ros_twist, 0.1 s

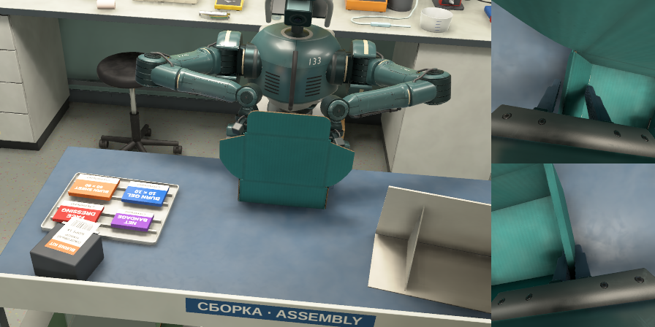R 435 -119 37, 30 -1 -95, -1 -100 0, 8. L 492 100 49, 33 -6 -94, -3 -100 5, 44. Base. Camera 1802 -17 1013, -82 -6 -57, -10 99 3

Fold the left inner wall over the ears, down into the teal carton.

right_twist: {linear: {x: 0.000, y: 0.000, z: 0.000}, angular: {x: 0.00, y: 0.00, z: 0.00}}
right_gripper: {position: 0.000}
left_twist: {linear: {x: -0.001, y: 0.012, z: -0.025}, angular: {x: 0.09, y: -0.28, z: 0.02}}
left_gripper: {position: 0.009}
cmd_vel: {linear: {x: 0.000, y: 0.000}, angular: {z: 0.00}}
